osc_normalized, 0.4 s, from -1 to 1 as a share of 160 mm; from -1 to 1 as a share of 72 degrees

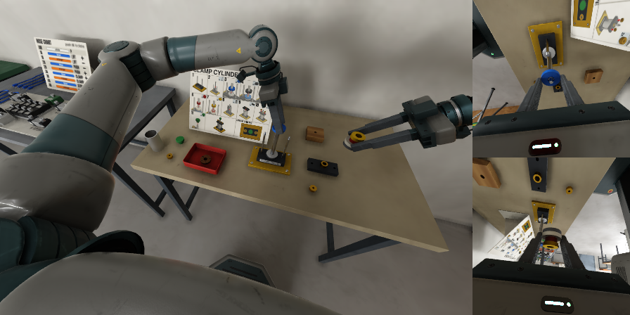R 549 -228 241, 1 74 -67, -100 1 0, 47. L 602 -11 206, 0 -37 -93, 100 -1 0, 47. Base. Head 16 51. Camera 129 19 582, 60 17 -78, 27 -96 0

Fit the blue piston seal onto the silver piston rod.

[0.000, 0.000, 0.000, 0.000, 0.000, 0.000, 0.43, -0.001, -0.003, -0.232, 0.000, 0.000, 0.000, 0.42, 0.000, 0.000, 0.000, 0.000, 0.000]
